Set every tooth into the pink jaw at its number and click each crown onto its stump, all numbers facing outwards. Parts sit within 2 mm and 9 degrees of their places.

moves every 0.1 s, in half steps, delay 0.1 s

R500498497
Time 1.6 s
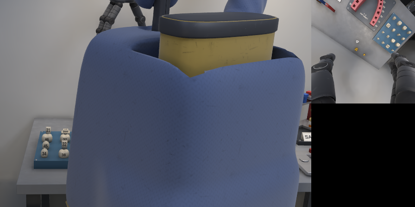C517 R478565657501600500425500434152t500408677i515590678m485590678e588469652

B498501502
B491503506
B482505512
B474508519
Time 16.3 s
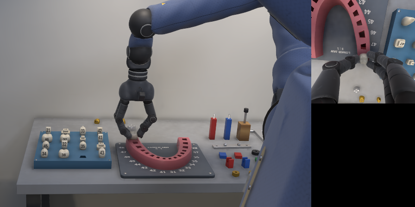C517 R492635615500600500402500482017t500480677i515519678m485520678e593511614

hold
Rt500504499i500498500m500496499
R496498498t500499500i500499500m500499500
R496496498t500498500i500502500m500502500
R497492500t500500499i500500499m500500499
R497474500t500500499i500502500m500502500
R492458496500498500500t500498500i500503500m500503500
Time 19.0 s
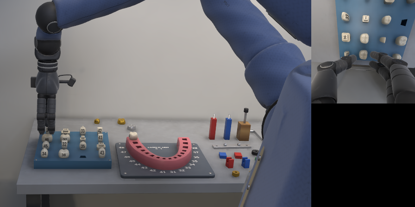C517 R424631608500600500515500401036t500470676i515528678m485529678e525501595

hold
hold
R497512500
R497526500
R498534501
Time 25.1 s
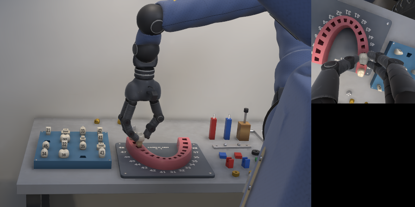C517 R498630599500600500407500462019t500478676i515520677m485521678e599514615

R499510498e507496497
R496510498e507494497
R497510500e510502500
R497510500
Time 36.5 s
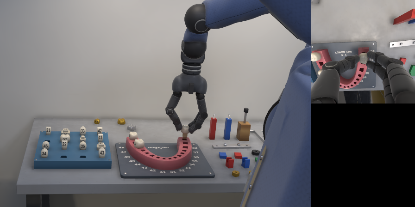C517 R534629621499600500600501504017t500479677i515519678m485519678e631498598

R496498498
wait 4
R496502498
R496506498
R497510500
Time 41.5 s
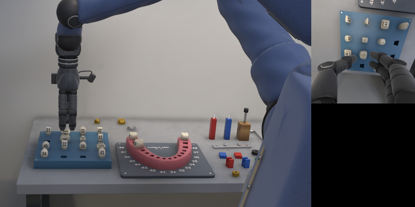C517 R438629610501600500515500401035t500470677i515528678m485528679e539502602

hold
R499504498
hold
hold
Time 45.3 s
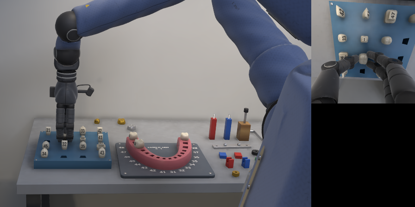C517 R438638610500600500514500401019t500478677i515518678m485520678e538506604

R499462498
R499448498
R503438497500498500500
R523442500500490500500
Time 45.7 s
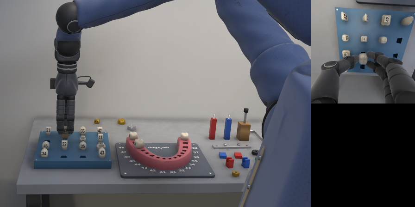C517 R439630610500600500514500401019t500478677i515518678m485520678e540502603

R547452501500482500500
R578472501499468498500e587496522
R601490501499456498500
R617500501500450497500
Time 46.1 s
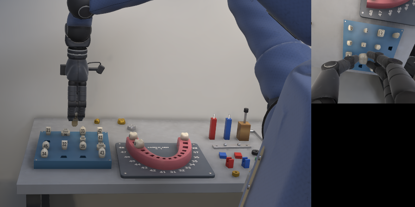C517 R451620610499600500531500405019t500478677i515518678m485520678e558497605

R622502502502448499500
R619500502502450499500
R615502503500452497500
R604502501499454496500e610536519
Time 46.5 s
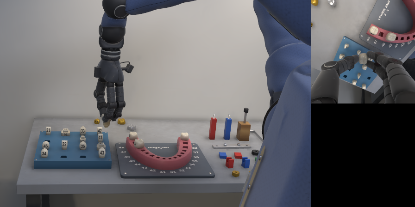C517 R477620611498600500563501422019t500478677i515518678m485520678e584499609

R594502502499460496500
R587502502500462497500
R582502501502464496500
R577502500502468496500e580518495
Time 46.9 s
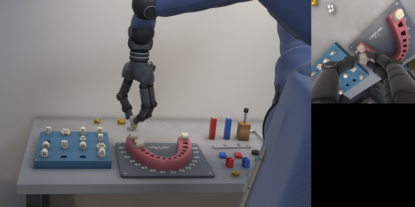C517 R494620612499600499581501442019t500478677i515518678m485520678e600505611

R572500501500468497500e572484475
R577500503500466497500e568444451
R587498502502462499500e566418429
R597498502502460499500e577438433
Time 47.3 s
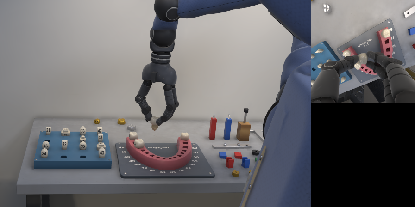C517 R513620612500600500594500467019t500478677i515518678m485520678e617495601

R592502503502462499500e581476453
R578514504499468498500e570500469
R554530503499478498500e544512488
R528538500500490497500
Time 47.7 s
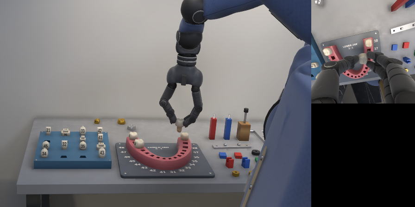C517 R532622613499600499600501492019t500478677i515518678m485520678e631492593

R509536498
R499526498
R496514498
hold
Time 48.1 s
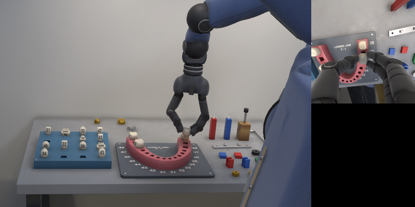C517 R535629613500600500600500494019t500478677i515518678m485520678e630494595

hold
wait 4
R496500498
hold
hold
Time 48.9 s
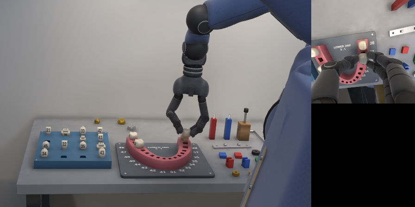C517 R534629613500600500600500494019t500478677i515518678m485520678e630494595

hold
R496500498
R494502499
R494506499501498502500
R497510500
R499510498
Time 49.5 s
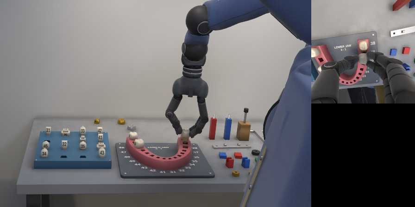C517 R534630613499600500600501495019t500478677i515518678m485520678e630495596

R496510498
R496512498
R497512500
R497512500
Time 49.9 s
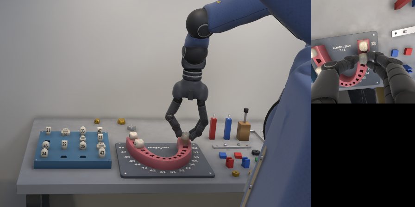C517 R534632613499600500600501495019t500478676i515519678m485520678e630496597

R496514498
R496512498
R496512498
R496510498
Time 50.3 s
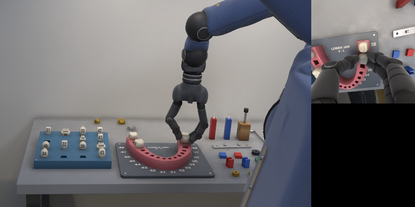C517 R534635613499600500600501495019t500478676i515519678m485520678e629498598

hold
hold
hold
Rt500504498i500497499m500496499
R496498498t500501500i500499500m500499500
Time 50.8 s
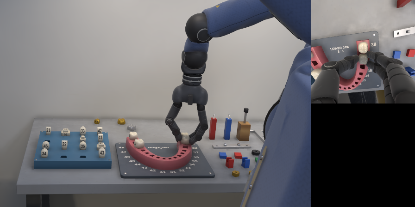C517 R534636613499600500600501495019t500478676i515519678m485520678e629498598

R496496498t500498500i500501500m500501500
R496494498t500497500i500503500m500503500
R496492498t500496500i500504500m500504500
R496488498t500494500i500508500m500506500
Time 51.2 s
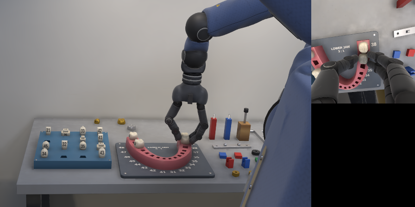C517 R534634613499600500600501495025t500475677i515522678m485523679e630498598

R497476497
R499466498
R499468498
R496478498
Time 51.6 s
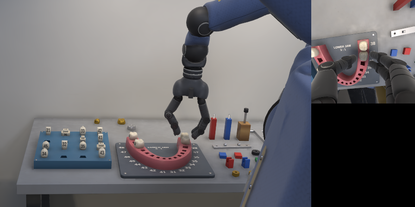C517 R534629613499600500600501495034t500471677i515528678m485528679e631495596

R494488499
hold
hold
hold
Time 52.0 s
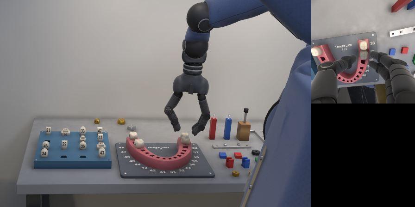C517 R534627613499600500600501495035t500470677i515528678m485528679e631494595

Rt500497501i500503500m500503500
Rt500482505i500518504m500518504
Rt500465506i500534504m500534504
Rt500450501i500552500m500552500
Rt500457496i500546496m500546496
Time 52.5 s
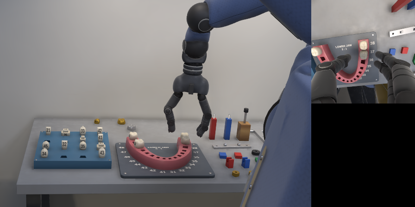C517 R534627613499600500600501495100t500437683i515560683m485560683e631494595

Ri500530495m500530495
Rt500485495
hold
hold
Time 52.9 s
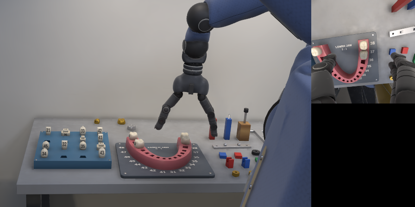C517 R534627613499600500600501495152t500408677i515590678m485590679e631494595

R483500495500504500500t500508500i500492500m500493500
R465500492500506500500t500513501i500489500m500489500
R442500488499512498500t500512500i500489499m500490499
R422500486499518498500t500509499i500490499m500491499
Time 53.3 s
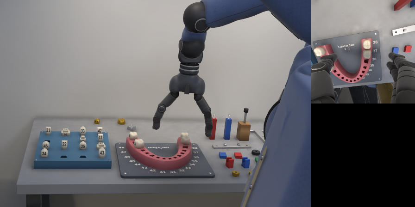C517 R528627612499600500600501491137t500419677i515579679m485579679e626495598

R412502483500520500500t500507499i500489499m500490499e440532543
R412502483500518500500t500506500i500488500m500489500e441536542
R413500485500518500500t500506500i500487500m500488500
R412498483501518502500t500507500i500487500m500488500
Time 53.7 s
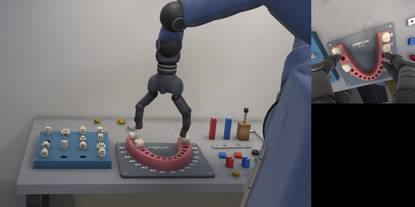C517 R510627609501600500597499477116t500427677i515565678m485567678e609499605

R411498482501518502500t500508500i500487500m500488500e436520526
R411498482500518503500t500508500i500487500m500488500e435520521
R409500483498520501500t500508500i500487497m500488500
R405500484498520501500t500509500i500488492m500488496
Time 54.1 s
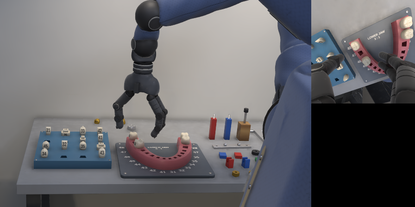C517 R492627605501600500593499463091t500437677i515549677m485552678e590498607

R398498482500522503500t500509500i500487486m500488491
R387498480500524503500t500510500i500488485m500487484
R380498478501526502500t500509500i500489490m500488486
R372500477501526502500t500512493i500490496m500489491
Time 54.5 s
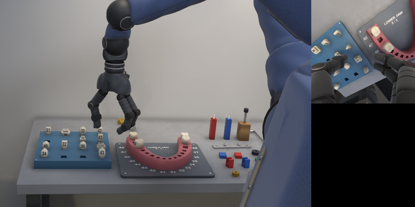C517 R469627601501600500585499448063t500448677i515533661m485535663e566493604

R372500477500526503500t500512488i500494499m500490497
R372500477500528503500t500512484i500495499m500494499
R377500478500528503500t500512488i500495500m500494500e406526488
R390506481500526503500t500509493m500496500e423550506
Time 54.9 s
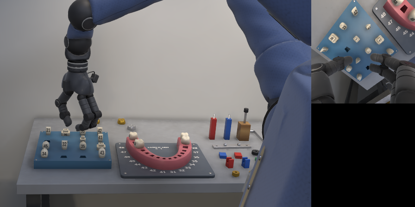C517 R442627596501600500573499432039t500464661i515526660m485526660e541494597

R412516486500524503500t500507498i500497500e439550510
R438532490500520503500t500506500e455542508
R461538493501512502500t500505500e471534508
R482534497501506502500e489528512
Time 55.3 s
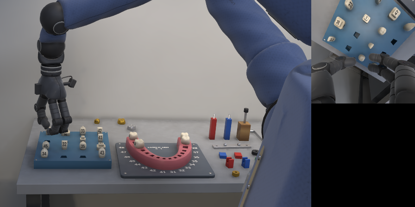C517 R429633594501600500563500422028t500473659i515523660m485523660e528502597

R493524498t500501500
R500514500i500499500m500499500
Ri500499500
Rt500502500i500499500
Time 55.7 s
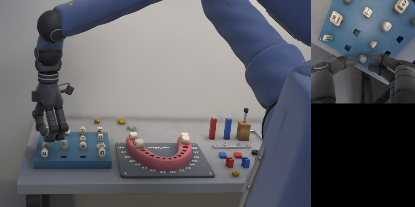C517 R428636594500600500562500421026t500474659i515522660m485523660e527503598

Ri500501500
Ri500501500
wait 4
R499502498
hold
R499502498
R499502498
hold
hold
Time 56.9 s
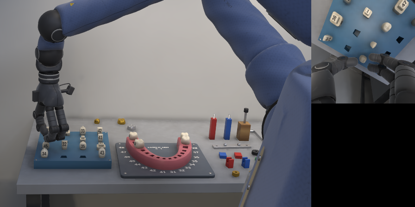C517 R428636594500600500562500421024t500476659i515523660m485522660e527503598

R499510498
R499522498
R499530498
R497532500
R497528500
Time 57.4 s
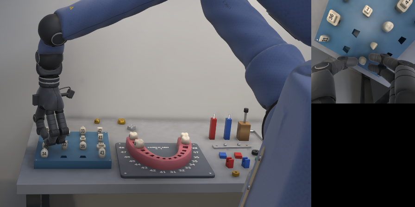C517 R428641594500600500562500421024t500476659i515523660m485522660e526506598

R499520498
R499510498
hold
hold
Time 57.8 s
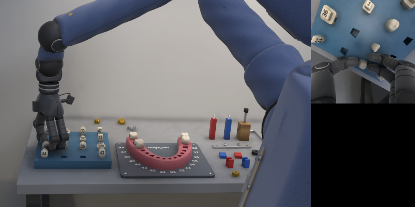C517 R428644594500600500562500422024t500476659i515523660m485522660e525507599

Rt500505500i500495500m500495500
hold
Ri500495500m500495500
Rt500503500i500495500m500495500
Rt500498500i500495500m500500499
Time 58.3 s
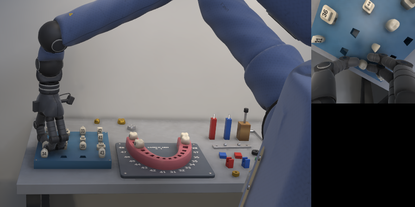C517 R428644594500600500562500422016t500480659i515518660m485518661e525507599

Ri500495500
Rt500501498i500500499m500498498
Rt500504498i500500499m500496499
Ri500501499
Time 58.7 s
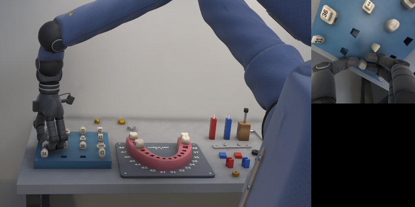C517 R428644594500600500562500422014t500479658i515514660m485518660e525507599

Rm500496499
Ri500499500
Rt500503499
Rm500495498
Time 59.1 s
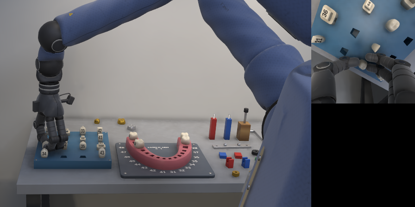C517 R428644594500600500562500422013t500480658i515514659m485518660e525507599

hold
R499492498
R499482498
R497468497
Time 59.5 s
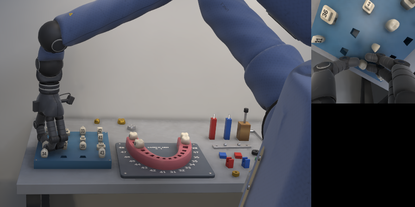C517 R428643594500600500562500421013t500480659i515514659m485518660e526506599

R497456497
R499442498499502498500
R507436499499506498500
R532442498500516500500e554486516
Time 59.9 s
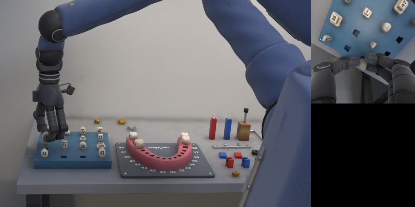C517 R429633594500600500561500421013t500480659i515514659m485518660e529500597

R559456497500528500500e577496533
R592476496499542498500e600510545
R612492495499552498500e617522553
R626502494499556498500e630536557
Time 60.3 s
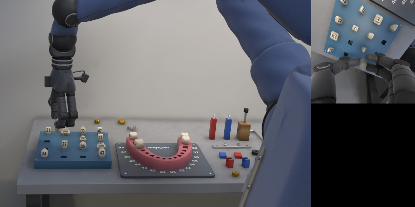C517 R444625593500600500541500409013t500480659i515514659m485518660e549500604

R630502493499556498500e635542553
R635504492499558498500e640552550
R635502492499558496500e642562545
R630502493499558496500
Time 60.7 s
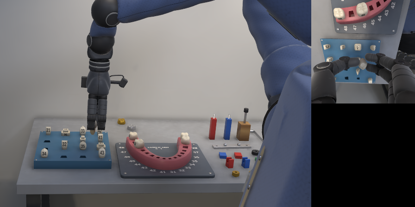C517 R468625593499600500506500400013t500480659i515514659m485518660e570506612

R623506494499556496500
R609508495497552497500
R586516495499542496500
R556532496500528497500e560562514
